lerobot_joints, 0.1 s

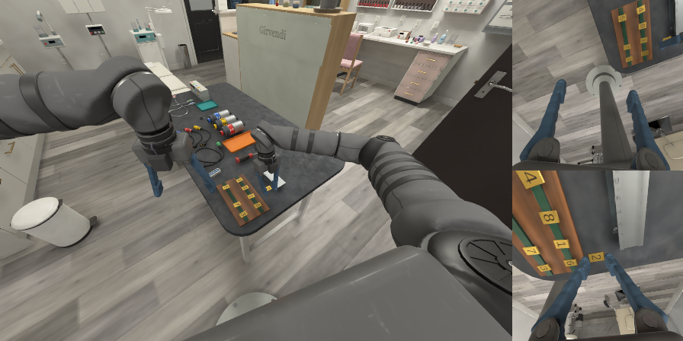R joints 68 41 -81 95 -139 118 1, 487 -219 58, -20 -5 -98, 23 -97 0, 31. L joints 107 30 -93 117 -108 106 -142, 411 64 281, 0 0 -100, -24 -97 0, 124. Camera 95 -25 646, 64 -22 -74, -32 -95 0
{"right_j1.pos": 68.3, "right_j2.pos": 40.7, "right_j3.pos": -80.8, "right_j4.pos": 95.5, "right_j5.pos": -138.6, "right_j6.pos": 117.9, "right_j7.pos": 0.8, "right_grip.pos": 25, "left_j1.pos": 107.4, "left_j2.pos": 29.6, "left_j3.pos": -93.4, "left_j4.pos": 116.6, "left_j5.pos": -107.9, "left_j6.pos": 106.4, "left_j7.pos": -141.6, "left_grip.pos": 100}

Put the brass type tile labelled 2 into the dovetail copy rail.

{"right_j1.pos": 67.8, "right_j2.pos": 47.2, "right_j3.pos": -81.6, "right_j4.pos": 97.7, "right_j5.pos": -137.6, "right_j6.pos": 115.9, "right_j7.pos": -4.0, "right_grip.pos": 20, "left_j1.pos": 107.5, "left_j2.pos": 29.5, "left_j3.pos": -93.5, "left_j4.pos": 116.5, "left_j5.pos": -107.9, "left_j6.pos": 106.5, "left_j7.pos": -141.7, "left_grip.pos": 100}
